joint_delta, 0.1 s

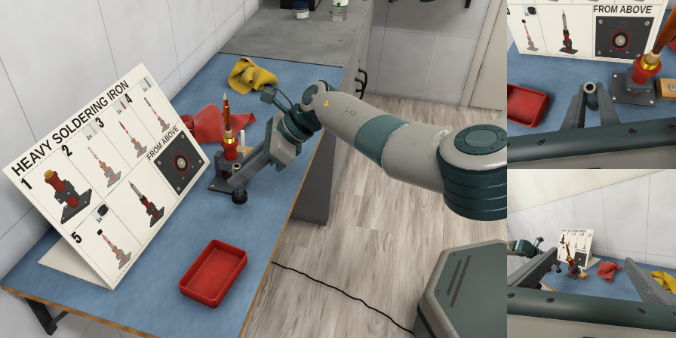R joints 55 45 -65 131 16 -30 -111, 602 -1 331, 60 80 -7, 75 -59 -29, 128. L joints 55 69 -71 102 32 -62 -104, 681 559 97, 61 32 -72, 47 -88 0, 20. Torso joints 760. Camera 225 1134 721, 45 -63 -64, -83 -55 -4

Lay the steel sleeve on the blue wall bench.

R499500500500499500500500 L475487493479472524520494
